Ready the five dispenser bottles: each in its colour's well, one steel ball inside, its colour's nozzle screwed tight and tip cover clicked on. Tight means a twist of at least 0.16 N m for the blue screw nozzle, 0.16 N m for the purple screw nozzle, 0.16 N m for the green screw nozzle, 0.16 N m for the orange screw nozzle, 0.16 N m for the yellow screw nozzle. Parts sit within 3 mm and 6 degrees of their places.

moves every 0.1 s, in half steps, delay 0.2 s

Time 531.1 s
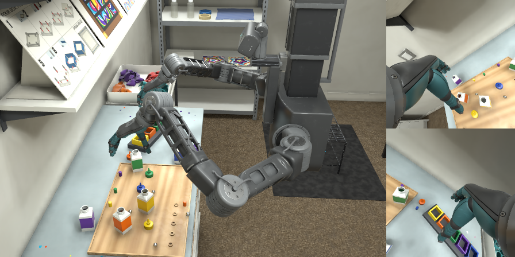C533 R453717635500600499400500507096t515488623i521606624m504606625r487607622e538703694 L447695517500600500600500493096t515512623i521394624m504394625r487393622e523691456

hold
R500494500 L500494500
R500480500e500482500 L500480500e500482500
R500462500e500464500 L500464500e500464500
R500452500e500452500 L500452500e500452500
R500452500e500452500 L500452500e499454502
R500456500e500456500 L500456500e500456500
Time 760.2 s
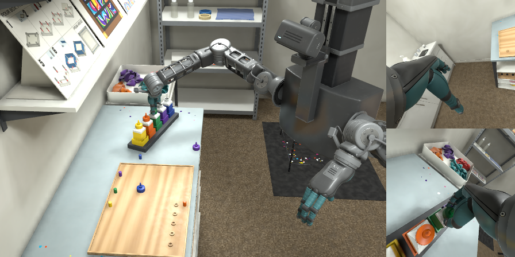C533 R449745670500600496496504600031t515523625i524568626m506569626r489543556e532671680 L581682435500600500581500558096t515512623i521394624m504394625r487393622e679679437

R500500500501414503500t500496500m500504500r501498507
R502498501500392504500r500499505
R502498501500388504500i500499500r500500504
R502498501500394504500
R500500500498400504500
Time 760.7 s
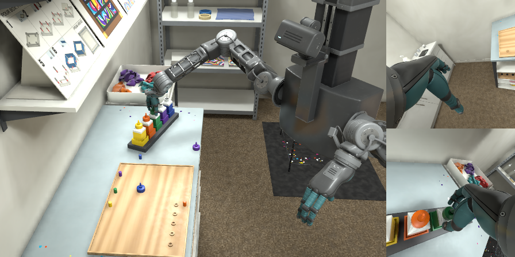C533 R449745670501600496445504584051t515514624i524580625m506579625r490540564e541659683 L581682435500600500581500558096t515512623i521394624m504394625r487393622e679679437

R500498500498414504500
R499498502500432504500
R499498502500444504500
R499498502498448504500e520532519
R499500502499448502500
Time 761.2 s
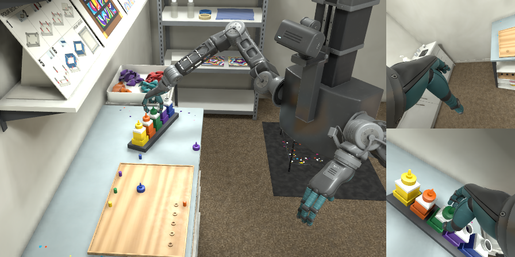C533 R449745670501600497402502517051t515514624i524579625m506579625r490540566e550651685 L581682435500600500581500558096t515512623i521394624m504394625r487393622e679679437

R500502500501446503500
R500502500501444503500
R500500500499442502500
R500500500499434502500
R500500500501422503500
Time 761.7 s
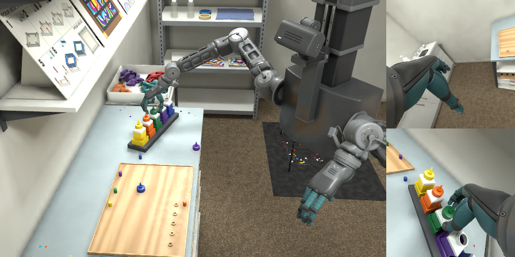C533 R449745670501600497404500471051t515514624i524579625m506579625r490540566e555663690 L581682435500600500581500558096t515512623i521394624m504394625r487393622e679679437

R500500500502412505500
R498500499500402504500
R498502499501394503500
R498500499503390503500
R500500500502398505500
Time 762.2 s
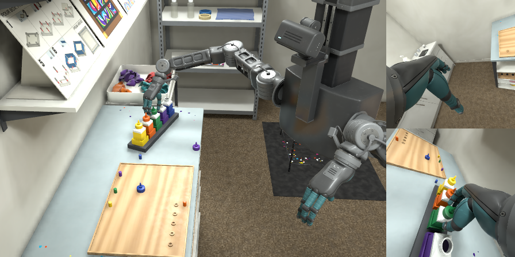C533 R449744670500600496447497415051t515514624i524579625m506579625r490540566e546678689 L581682435500600500581500558096t515512623i521394624m504394625r487393622e679679437

R501500498501434503500
R502504501501472498500
R503504503503492499500
R501502503503498499500
hold
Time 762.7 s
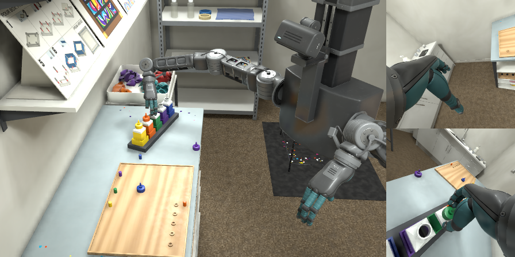C533 R449744670499600496514496401051t515514624i524579625m506579625r490540566e527683678 L581682435500600500581500558096t515512623i521394624m504394625r487393622e679679437

hold
R501500498503502499500t500506500i500494500m500494500
R501498498504502500500t500512500i500488500m500488500
R501496498504504500500t500512500i500488500m500488500
Rt500510500i500489500m500488500
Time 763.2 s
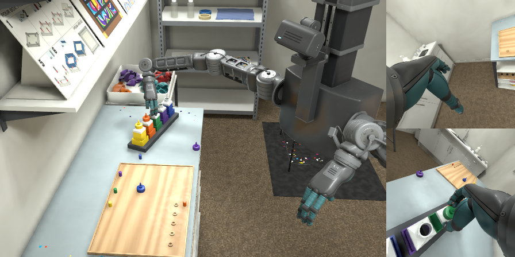C533 R449744670500600497514497401048t515515624i524578625m506578625r490540566e527683678 L581682435500600500581500558096t515512623i521394624m504394625r487393622e679679437

R500500500502504501500t500504500i500496500m500499500
R500500500502512501500t501507498i499499499m500498498r500500499
R499502502501548498500t502515495i499497498m500494496r500500497
R499502502499588497500t503520494i498492498m500490496
R501500503499610497500r500500497
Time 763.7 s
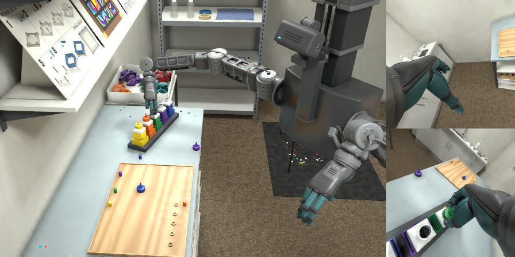C533 R449744670500600500509500400029t514524625i524567625m506568626r490540566e529682679 L581682435500600500581500558096t515512623i521394624m504394625r487393622e679679437

R502500501498612499500t502519495i499490498m500488496r500500497
R502500501500602500500e583464531
R501500503500592500500r500500497
R501500503500582500500
R502500501500570500500r500501497
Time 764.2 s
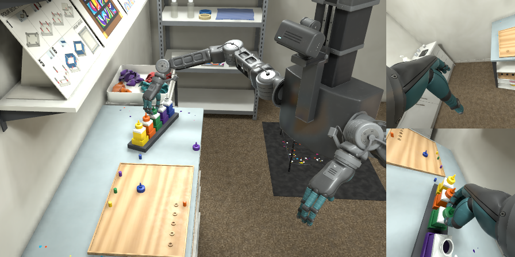C533 R449744670502600500430501428027t515526624i524566625m507568625r490540561e550675690 L581682435500600500581500558096t515512623i521394624m504394625r487393622e679679437

R500500500500562500500
R500500500500560500500
R501500498501558498500r500501498e488448482
R501500498499558497500
R501500498498558499500e489486491
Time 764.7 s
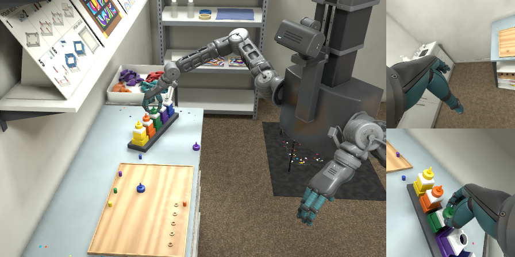C533 R449744670502600499401502484027t515526624i524566625m507568625r490541557e554660689 L581682435500600500581500558096t515512623i521394624m504394625r487393622e679679437

R500500500500560500500
R500500500501568498500
R500500500499584497500
R500500500499586497500
R501500498501556498500
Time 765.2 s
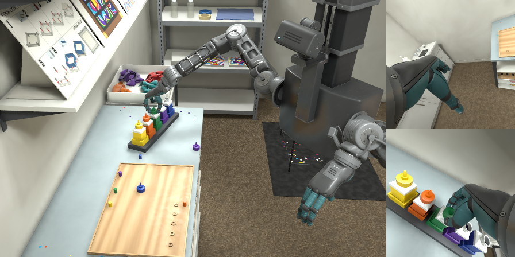C533 R449744670502600498407503537027t514525624i524566625m507568625r490542556e550656687 L581682435500600500581500558096t515512623i521394624m504394625r487393622e679679437

hold
hold
R500502500t504520495m499489497r500501500
hold
R500502500498508499500
